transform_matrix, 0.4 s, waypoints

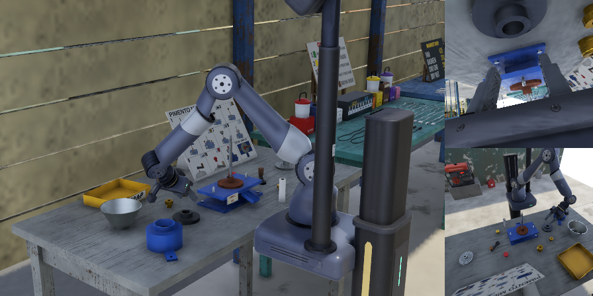R 477 113 84, 7 -70 -71, 99 10 0, 50. Base. Camera -799 1441 817, 62 -73 -29, -77 -64 -1
matrix: -0.069 0.995 0.074 0.477 0.703 0.101 -0.704 0.113 -0.708 0.003 -0.706 0.084; gripper: 0.050
base: 0.000 0.000 0.000

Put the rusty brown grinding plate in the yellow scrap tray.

matrix: -0.067 0.996 0.062 0.473 0.701 0.092 -0.708 -0.046 -0.710 -0.004 -0.704 0.134
